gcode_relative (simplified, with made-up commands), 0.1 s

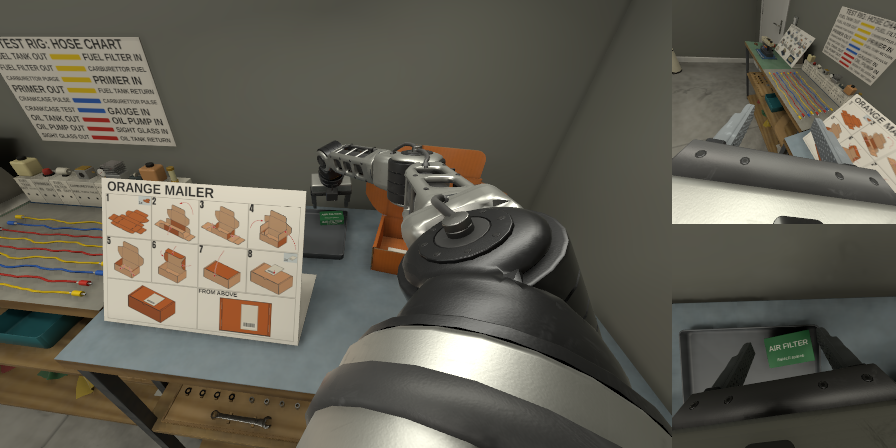R 444 -719 923, 23 -35 -91, -84 -54 0, 87. L 502 33 1212, 93 -16 -34, -17 -99 1, 80. Base. Head -62 36. Camera 81 -77 1369, 38 -72 -58, -88 -47 0

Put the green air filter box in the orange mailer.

T1 G91 G1 X-0.1 Y0.7 Z-6.5 A0.0 B0.0 C0.2 S87.0
